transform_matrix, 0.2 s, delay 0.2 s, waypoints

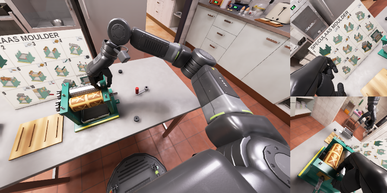R 470 -1 944, -2 0 -100, 1 100 0, 12, tips 16 28 125, 15 66 126, 7 45 62, -10 43 56, -22 41 51. L 512 378 1012, 0 0 -100, -98 19 0, 17, tips 17 -24 106, 17 -69 107, 6 -44 74, -10 -40 66, -21 -40 59. Base. Camera 141 -31 1265, 53 -29 -80, -40 -91 6
right matrix: -1.000 0.011 -0.017 0.470 0.011 1.000 0.004 -0.001 0.017 0.004 -1.000 0.944; gripper: 0.012; thumb: 0.016 0.028 0.125; index: 0.015 0.066 0.126; middle: 0.007 0.045 0.062; ring: -0.010 0.043 0.056; little: -0.022 0.041 0.051
left matrix: -0.190 -0.982 0.001 0.512 -0.982 0.190 -0.003 0.378 0.003 -0.001 -1.000 1.012; gripper: 0.017; thumb: 0.017 -0.024 0.106; index: 0.017 -0.069 0.107; middle: 0.006 -0.044 0.074; ring: -0.010 -0.040 0.066; little: -0.021 -0.040 0.059
base: 0.000 0.000 0.000

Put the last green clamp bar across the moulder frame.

right matrix: -1.000 0.012 -0.015 0.470 0.012 1.000 0.007 -0.001 0.015 0.007 -1.000 0.944; gripper: 0.019; thumb: 0.015 0.023 0.125; index: 0.015 0.070 0.126; middle: 0.007 0.044 0.068; ring: -0.010 0.041 0.060; little: -0.021 0.040 0.054
left matrix: -0.190 -0.982 0.001 0.512 -0.982 0.190 -0.002 0.378 0.002 -0.002 -1.000 1.012; gripper: 0.019; thumb: 0.017 -0.023 0.107; index: 0.017 -0.070 0.108; little: -0.022 -0.039 0.058
